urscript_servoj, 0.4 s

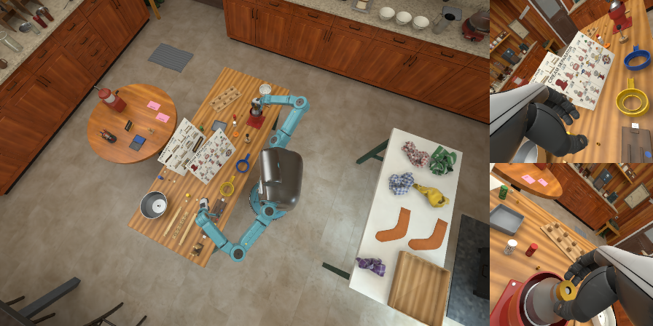R joints 56 127 -75 114 81 -31 37, 278 -631 232, -1 0 -100, 83 -56 -1, 37, tips 15 21 124, 24 73 125, 6 73 126. L joints 102 66 -79 104 110 -71 -22, 475 262 336, 0 0 -100, -50 87 0, 28, tips 15 -26 124, 24 -68 125, 6 -68 125. Torso joints 316. Base. Camera 142 364 1762, 9 -30 -95, -98 -18 -3
servoj([0.9727, 2.2215, -1.3147, 1.9841, 1.4224, -0.5382, 0.6465]) # right
rq_move(157) # right
set_thumb([0.015, 0.021, 0.124]) # right
set_index([0.024, 0.073, 0.125]) # right
set_middle([0.006, 0.073, 0.126]) # right
servoj([1.7874, 1.1551, -1.3747, 1.8100, 1.9180, -1.2356, -0.3796]) # left
rq_move(182) # left
set_thumb([0.015, -0.026, 0.124]) # left
set_index([0.024, -0.068, 0.125]) # left
set_middle([0.006, -0.068, 0.125]) # left
set_torso([0.316])
set_base([0.000, 0.000, 0.0000])

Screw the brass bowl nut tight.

servoj([1.3389, 2.1428, -1.4673, 1.7523, 2.0123, -0.7539, -0.4863]) # right
rq_move(156) # right
set_thumb([0.016, 0.021, 0.124]) # right
servoj([1.7887, 1.1547, -1.3741, 1.8088, 1.9187, -1.2373, -0.3799]) # left
